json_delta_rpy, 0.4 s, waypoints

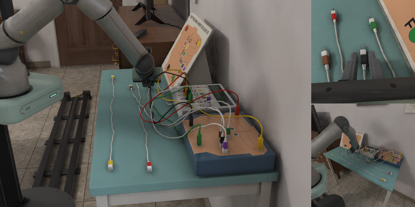R 431 376 32, -30 71 -63, 92 38 0, 19. Base. Camera 1130 -918 567, -42 82 -39, 89 45 -3

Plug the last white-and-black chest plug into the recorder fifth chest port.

{"arm": {"position": {"x": -1.7, "y": 4.4, "z": -15.4}, "rotation": {"roll": -0.3, "pitch": -0.2, "yaw": -0.1}}, "base": {"forward": 0.1, "left": 0.0, "turn_left": 0.0}}
